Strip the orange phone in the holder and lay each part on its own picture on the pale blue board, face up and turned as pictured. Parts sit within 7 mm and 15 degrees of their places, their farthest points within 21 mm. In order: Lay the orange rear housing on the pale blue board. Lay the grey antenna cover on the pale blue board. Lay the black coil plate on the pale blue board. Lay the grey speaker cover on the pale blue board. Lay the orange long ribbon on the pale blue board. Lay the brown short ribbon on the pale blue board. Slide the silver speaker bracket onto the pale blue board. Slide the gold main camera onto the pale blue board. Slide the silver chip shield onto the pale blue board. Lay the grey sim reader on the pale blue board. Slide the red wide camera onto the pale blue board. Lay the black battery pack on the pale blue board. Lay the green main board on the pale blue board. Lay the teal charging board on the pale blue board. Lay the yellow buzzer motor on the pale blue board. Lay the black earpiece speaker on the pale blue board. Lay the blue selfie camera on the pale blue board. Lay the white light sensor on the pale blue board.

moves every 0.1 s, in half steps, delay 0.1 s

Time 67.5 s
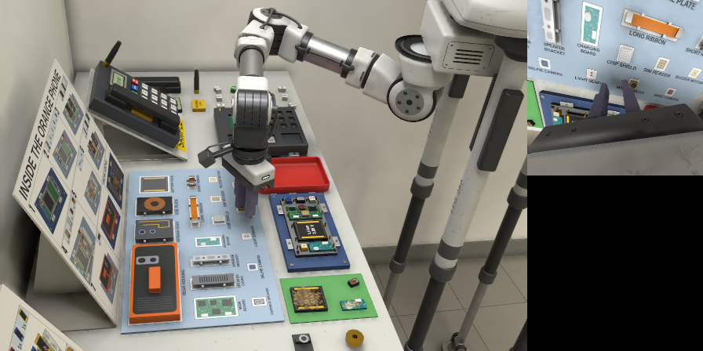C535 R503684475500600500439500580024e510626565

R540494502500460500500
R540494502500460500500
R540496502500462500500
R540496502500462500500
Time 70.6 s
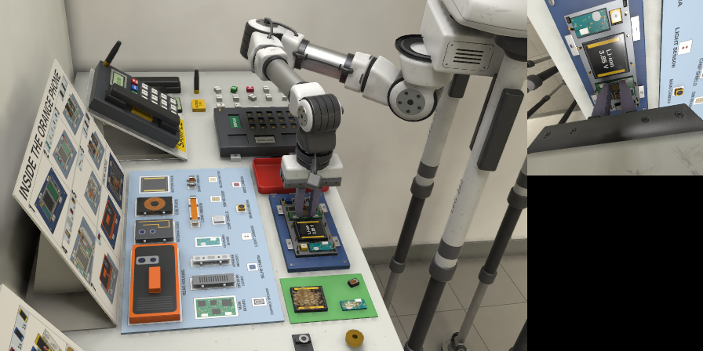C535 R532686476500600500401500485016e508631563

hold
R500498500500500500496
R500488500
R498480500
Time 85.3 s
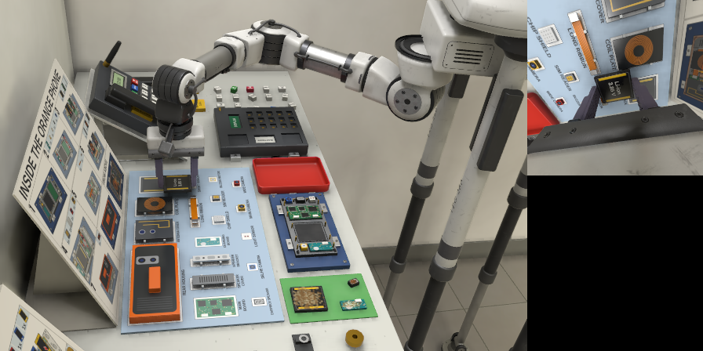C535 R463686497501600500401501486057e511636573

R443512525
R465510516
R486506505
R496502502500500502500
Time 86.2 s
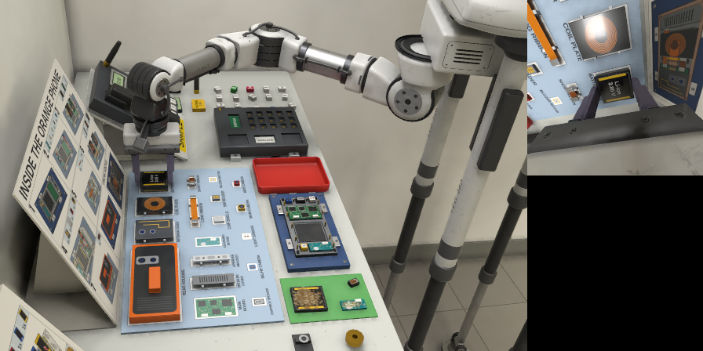C535 R453689502500600500401500486057e510637571

R500516500500498500510
R500514500500498500509
hold
hold
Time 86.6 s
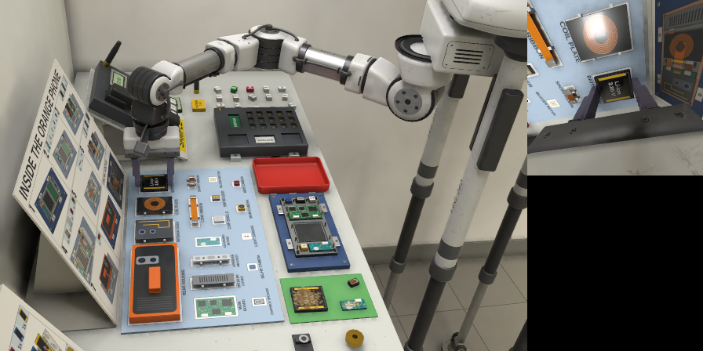C535 R453691502500600500401500485057e510638571

hold
hold
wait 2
R500498500
R500490500
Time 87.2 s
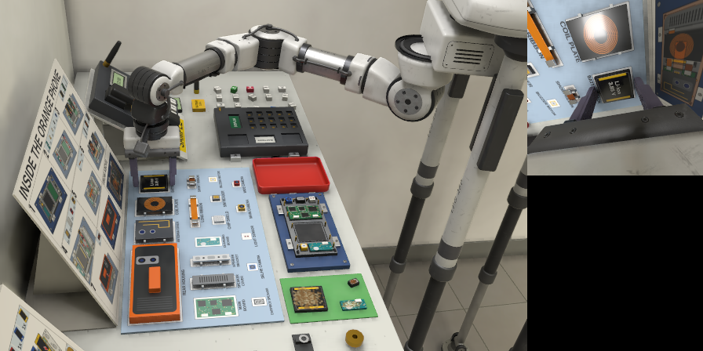C535 R453691502500600500401500485066e510638571

R502482500
R512482497
R526486493
R553488487
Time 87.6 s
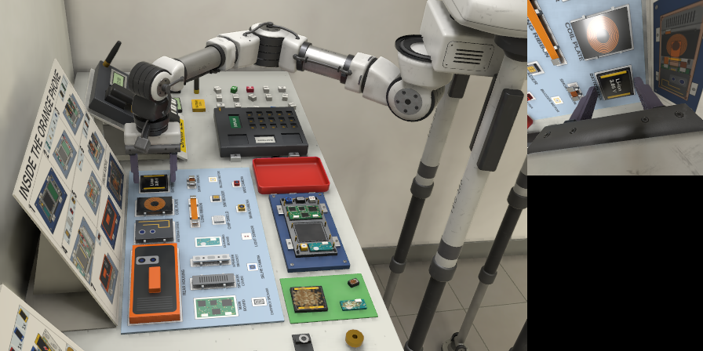C535 R454688502500600500401500485066e511637571

R575488480500500500508e511500523
R593488477e511504523
R601490475e511498521
R603492473e509494516
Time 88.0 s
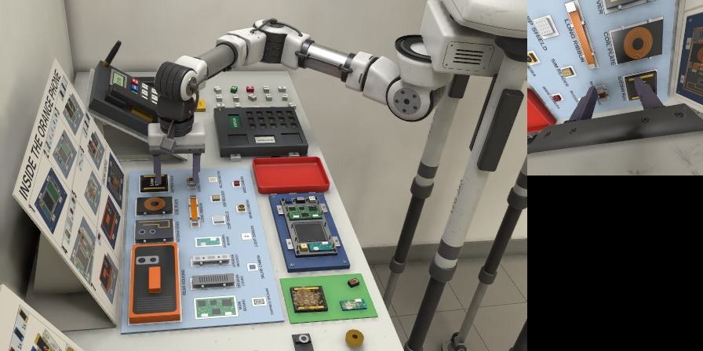C535 R468685498499600500401499485066e513636576

R603492473e506494508
R603492473e504494506
R604494471e500496500
R606494471500500498500
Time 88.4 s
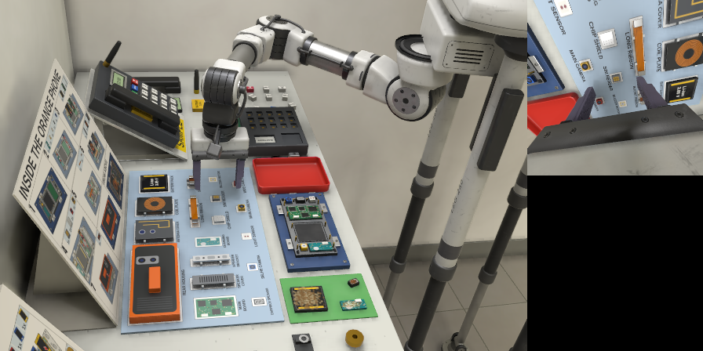C535 R490683492499600500401499485074e514635579

R606496471
R603496473
R601498473
R595500475
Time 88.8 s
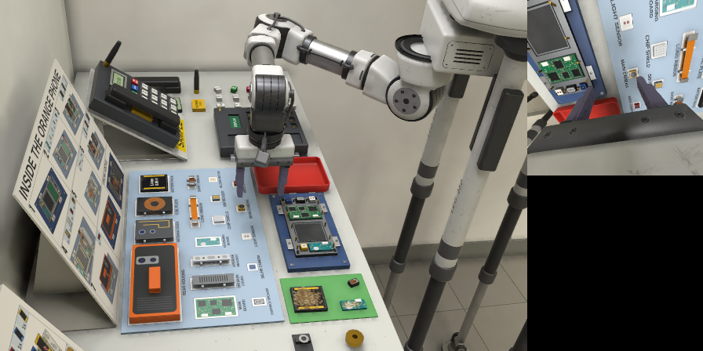C535 R515682486499600500401499485074e513632574

R587502476
R563504483
R539506490
R518504495
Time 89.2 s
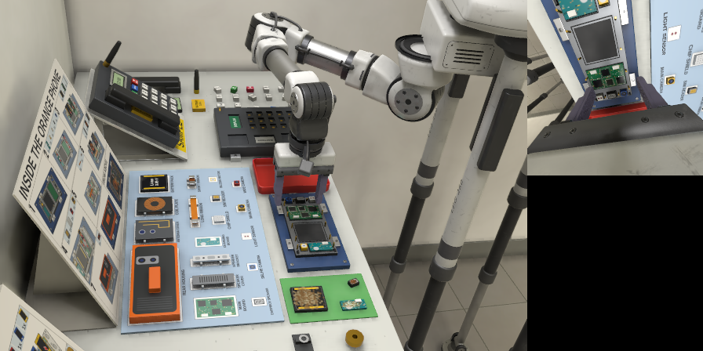C535 R530683481499600500401499485074e510630569

hold
hold
hold
R498510500500502500500
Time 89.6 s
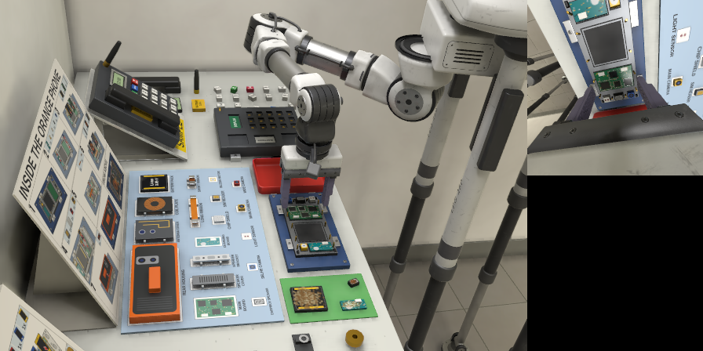C535 R532683481500600500401500485074e510630568

R498520502
R500520502e498518502
R500512500
R500506500
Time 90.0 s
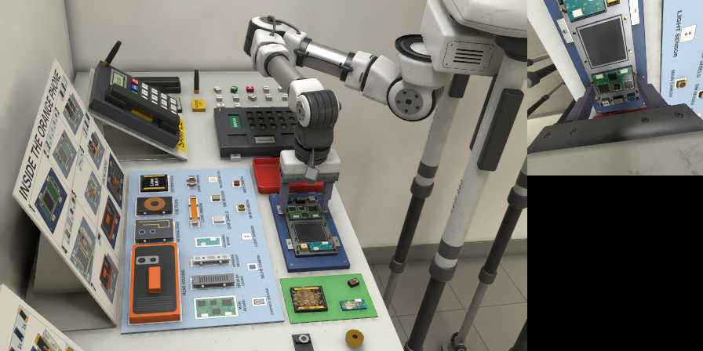C535 R532686481500600500401500486074e510632568

hold
hold
R500500500500500498496
hold
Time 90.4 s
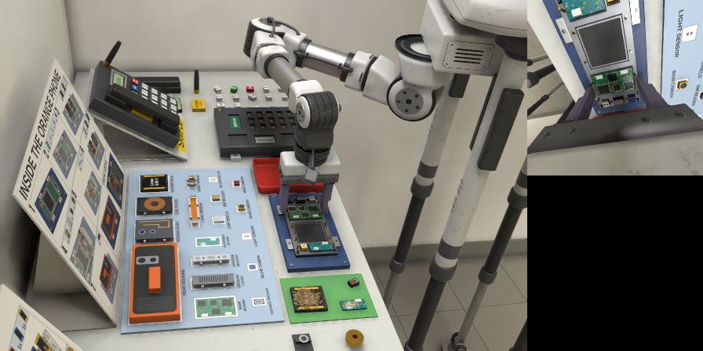C535 R532687481500600500401500486074e510633568

R500500500500500500500
hold
R500500500500500500496
hold
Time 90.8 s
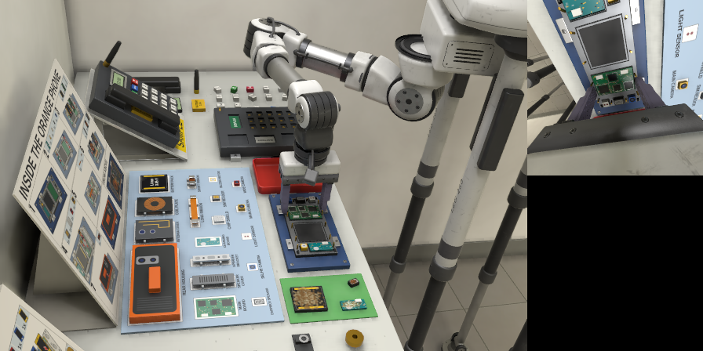C535 R532687481500600500401500486066e510633568

R500500500500500500496
hold
R500498500500500500496
R500484500
R498472498
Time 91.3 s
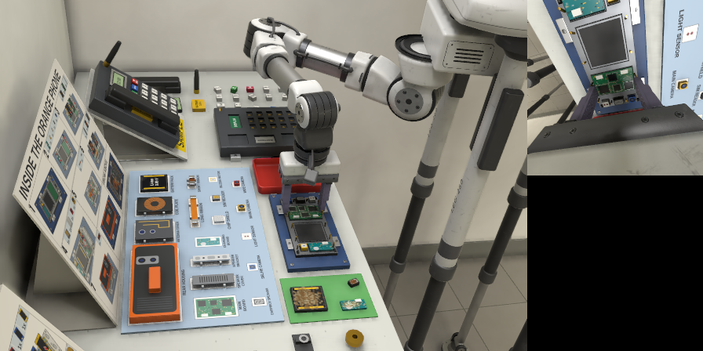C535 R532687481501600500401501486065e510632568

R493476490
R483486475
R468494452
R455498432
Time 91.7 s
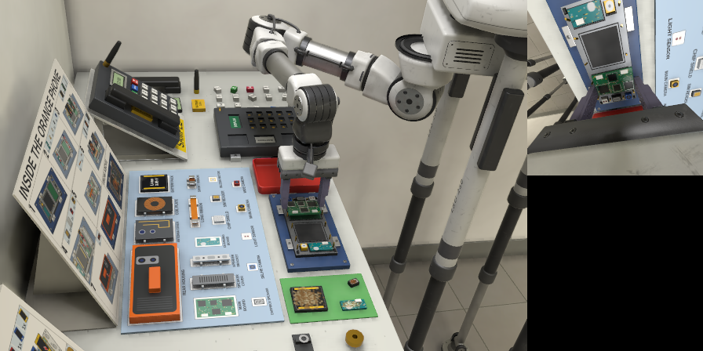C535 R530682478501600500401501486065e509631566

R444502417
R438504411
R437504407
R437506407
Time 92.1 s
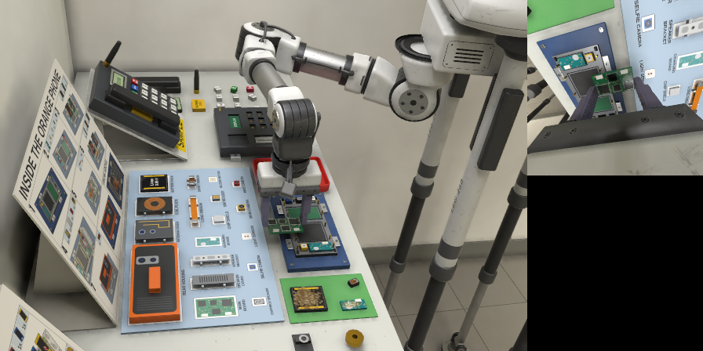C535 R519683462501600500401501486065e505630551

R437508407
R437510405
R437512405
R437512407
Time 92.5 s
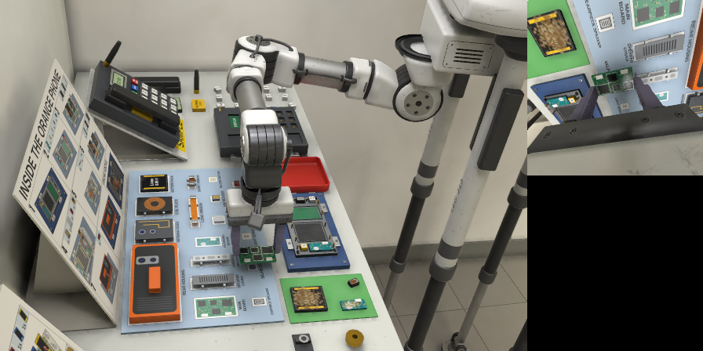C535 R506684443501600501401501486065e503630532

R440514413
R448514421
R461514442498500502500
R476512465
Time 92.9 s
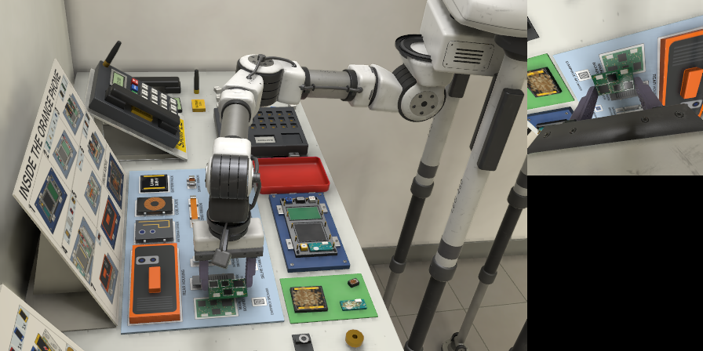C535 R492687423501600501401501486065e506633510

R487508485
hold
hold
hold
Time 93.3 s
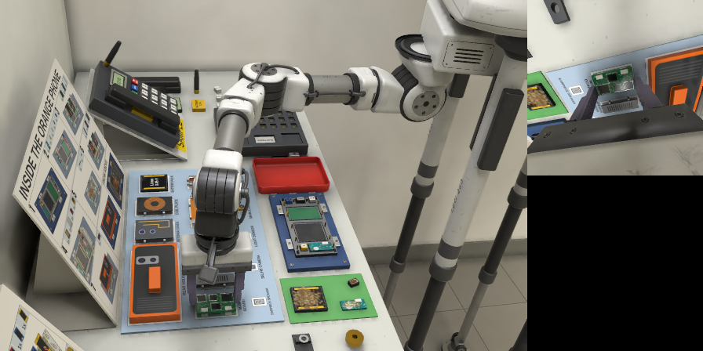C535 R490689420500600500401500486065e507633508

R502508500
R502516500500500500510
R500514500500498500509
hold
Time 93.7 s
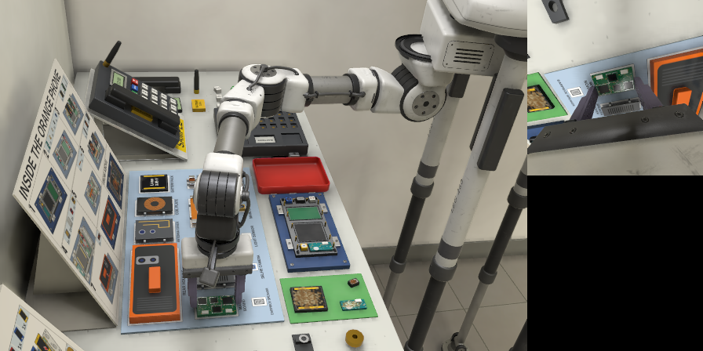C535 R490691420500600500401500485073e506635508

hold
hold
R500490500
R502482502500502500500
R506482504500508500500
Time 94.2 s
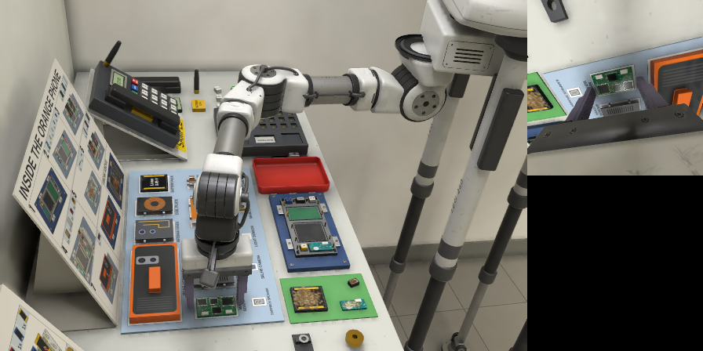C535 R490690420500600500401500485074e506634508

R512488509500516500500
R521490515500526500500e495500520
R531488522500534500496
R539490528500538500500
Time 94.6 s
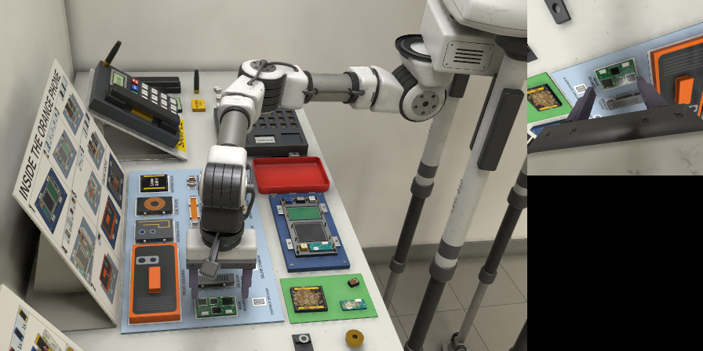C535 R493687422500600500400500496074e506633511

R543490530500540500500
R544492532500540500500
R544492532500538500500
R544494532500538498496
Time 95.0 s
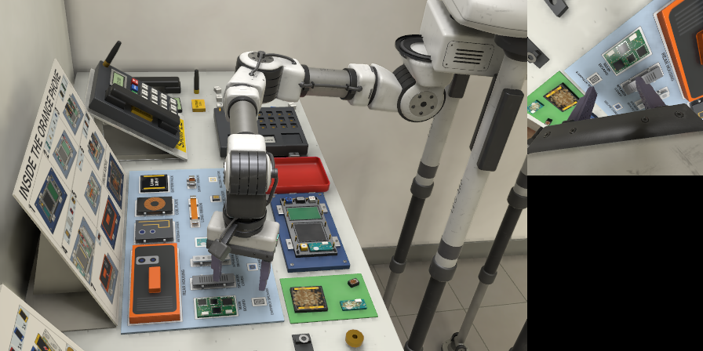C535 R501685428499600499403500525070e504631518

R545494530502540498500
R545494530502540500496
R544494532500538500500
R544496532500538498496
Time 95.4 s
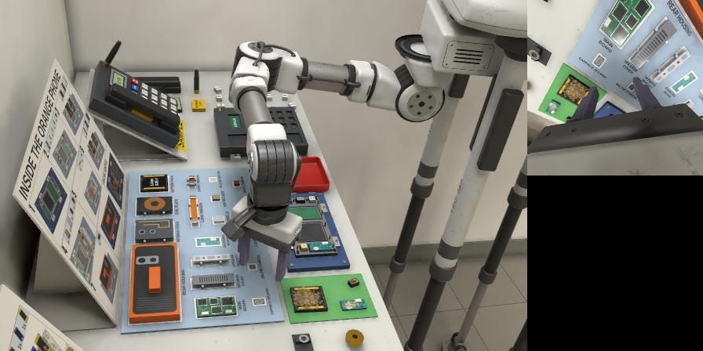C535 R512684435499600500416499554062e504628526

R544496532500540498500
R545496530500540500496
R543496530502538500500
R544498532502538498496e501492518
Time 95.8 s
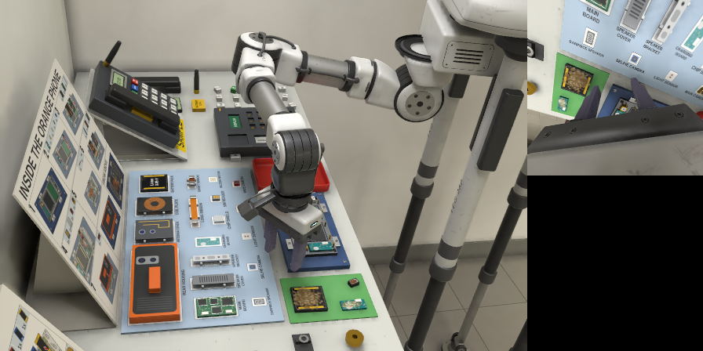C535 R522683442499600499435500576054e504625531

R544498532500540498500e501496520
R544498532500540500496
R543500530500538500500
R541502528500538500496
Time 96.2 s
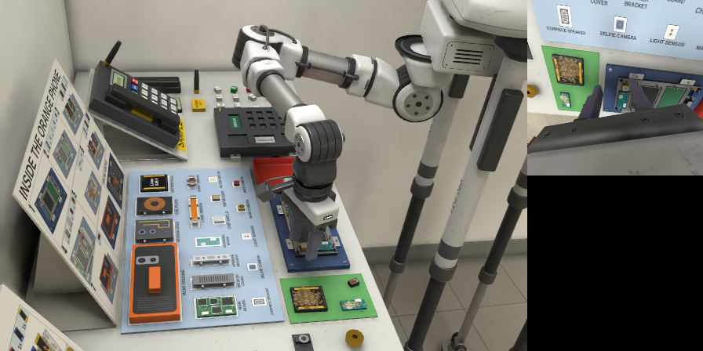C535 R531682449499600500459500591046e505623535

R537502526500538500500
R527504519502530500496
R515506511500522498500
R508504504500512498496
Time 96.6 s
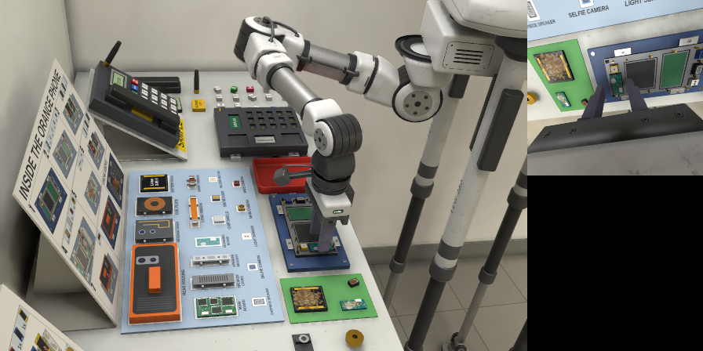C535 R537683453499600500481500598038e505621537

hold
R500500500500500500496
hold
R500502500
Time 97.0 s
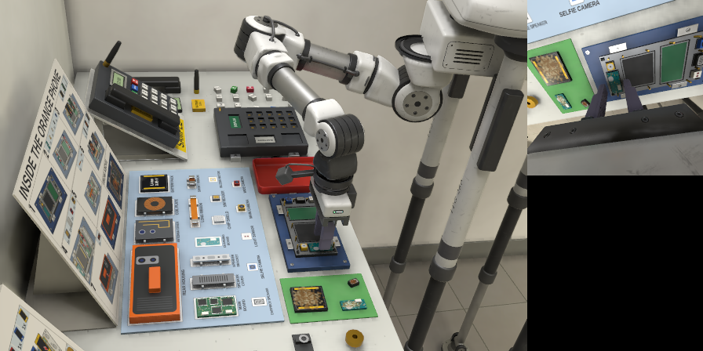C535 R538683453500600500486500599030e505621537

R500510500500498500500
R500518500
R500518500
R500512500500500500497
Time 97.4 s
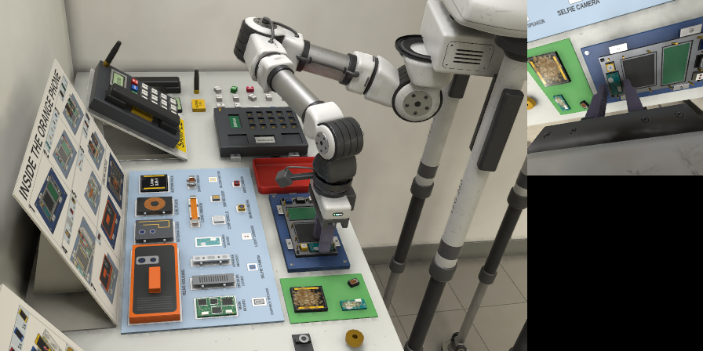C535 R538685454500600500485500599030e505621537

R500506500500500500497
R500502500500500500497
hold
R500500500500500500496
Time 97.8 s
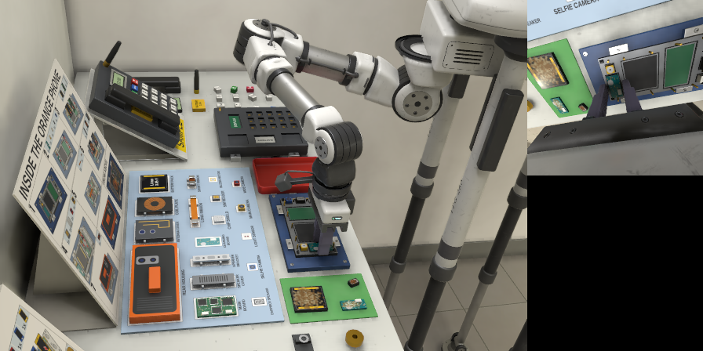C535 R538687454500600500485500599027e505622537

hold
R500500500500500500496
hold
R500500500500500500496
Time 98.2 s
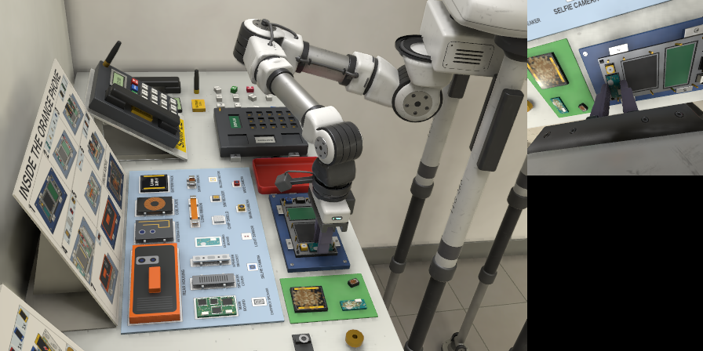C535 R538687454500600500485500599019e505622537

hold
R500498500
R500484500
R498472500
R490476502
R476486503
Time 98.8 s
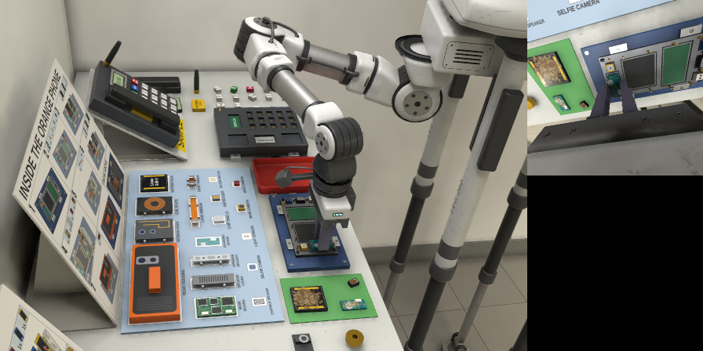C535 R538684454500600500485500599019e505621538

R452496506
R430500507e499514526
R414504508e499518528
R406506507e499516526
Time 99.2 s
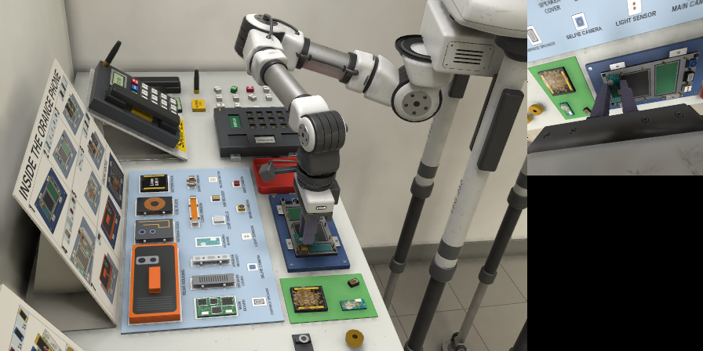C535 R529682455500600500485500599019e505621542

R401508509e499516522
R401510509
R403512509
R405514509
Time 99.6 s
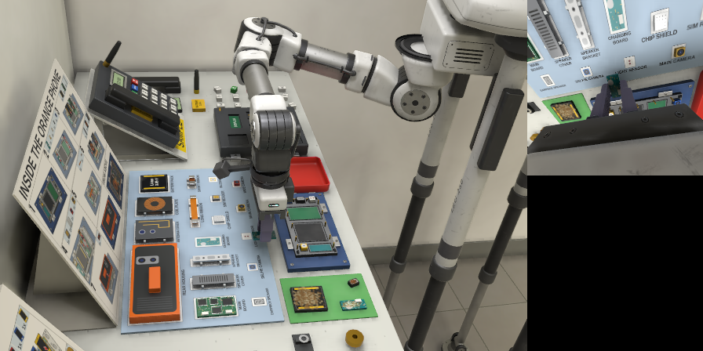C535 R506684457500600500485500599019e505626547

R409516510
R420516508
R440516505
R464514502
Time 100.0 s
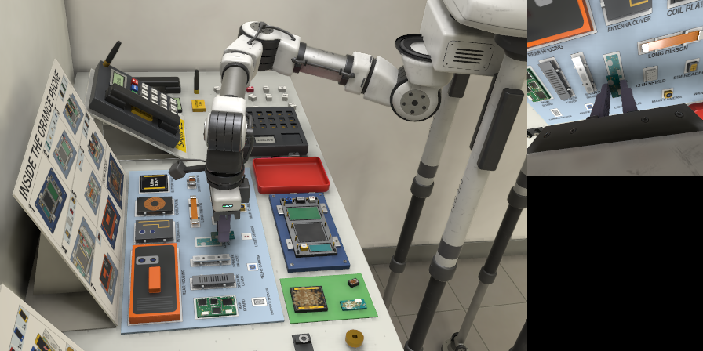C535 R488688459500600500485500599019e504629547

R484508501
hold
hold
hold
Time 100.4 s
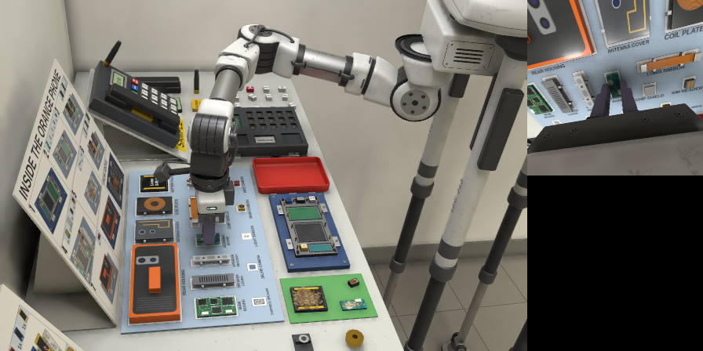C535 R484689459500600500485500599019e504629547

R502506498
R502512496500500500510
R502512498500500500509
hold
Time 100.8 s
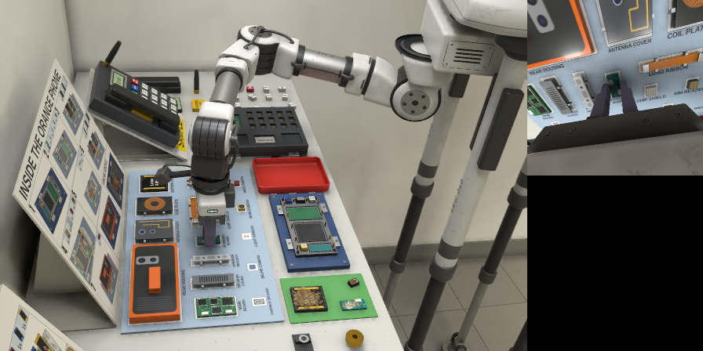C535 R485691459500600500485500599019e504630547

hold
hold
hold
R500498500
R500490498
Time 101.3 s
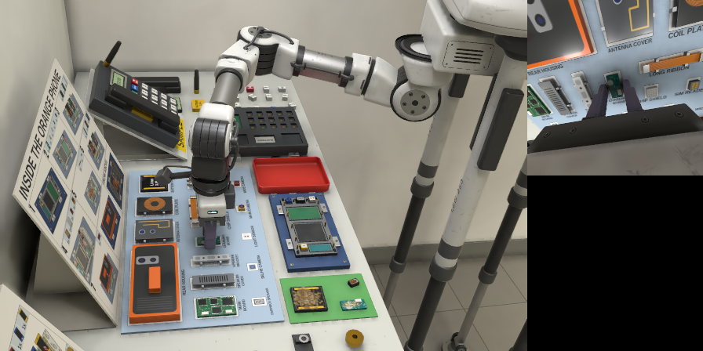C535 R485691459500600500485500599028e504630547

R502480498
R512480499
R526484497
R550484492
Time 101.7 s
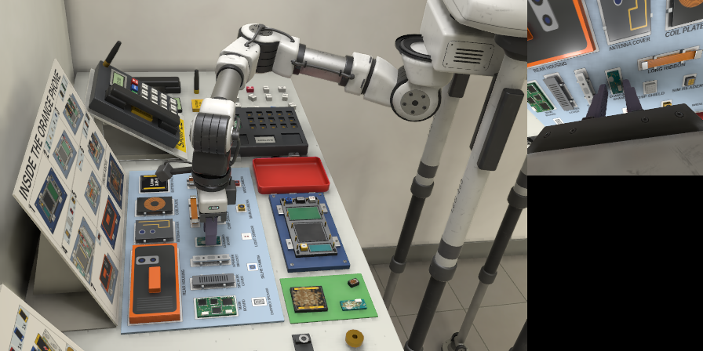C535 R487688458500600500485500599028e504628547

R575482490500500500496
R593482489
R601484487e500490490
R603488487
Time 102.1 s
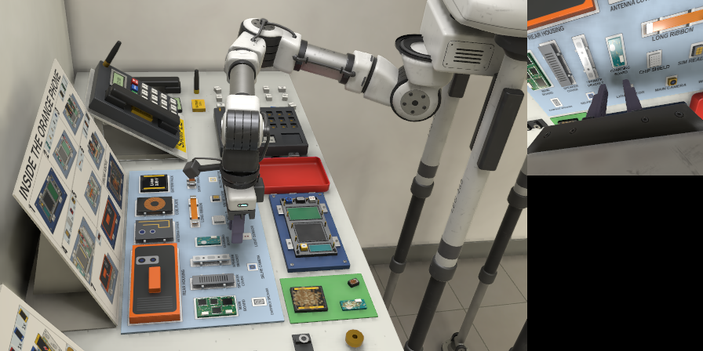C535 R503684456499600500485500599028e505625546

R603492487500500498496
R597496489
R585498488
R563502491
